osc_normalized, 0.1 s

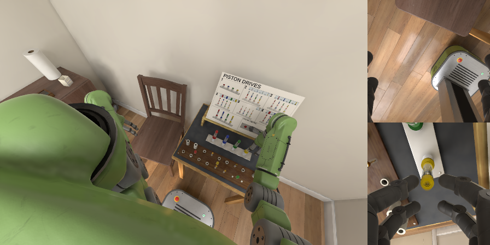R 545 -182 121, 0 0 -100, 97 -25 0, 22, tips 19 -18 146, 18 20 147, -18 19 146, -18 -19 146. L 259 504 185, 0 0 -100, 51 -86 0, 126, tips 18 74 147, 18 -74 147, -18 -74 147, -18 74 147. Base. Camera 95 34 835, 49 26 -84, 47 -88 0

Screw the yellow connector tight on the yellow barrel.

[0.025, 0.006, 0.000, -0.002, 0.003, 0.340, 0.66, 0.000, -0.007, 0.000, 0.000, 0.000, 0.000, 0.000, 0.000, 0.000, 0.000, 0.000, 0.000, 0.000, 0.000, 0.000, 0.000, 0.000, 0.000, -1.00, 0.000, 0.000, 0.000, 0.000, 0.000, 0.000, 0.000, 0.000, 0.000, 0.000, 0.000, 0.000, 0.000, 0.000, 0.000]
